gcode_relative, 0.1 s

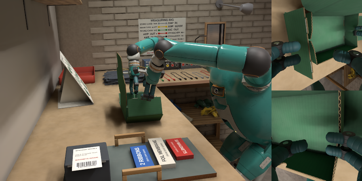R 560 -92 70, 5 36 -93, 2 -93 -36, 26, tips 0 -22 130, 12 21 131, -12 21 131. L 557 162 155, 21 -57 -79, -14 -82 55, 48, tips 0 33 129, 12 -32 131, -12 -32 130. Base. Camera 749 1202 455, -14 -95 -27, -99 16 -3

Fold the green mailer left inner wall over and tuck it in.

T1 G91 G1 X0.0 Y0.0 Z0.0 A0.0 B0.0 C0.0 S34.1
T2 G91 G1 X-0.6 Y10.1 Z-10.7 A-2.3 B-0.3 C-0.5 S48.2
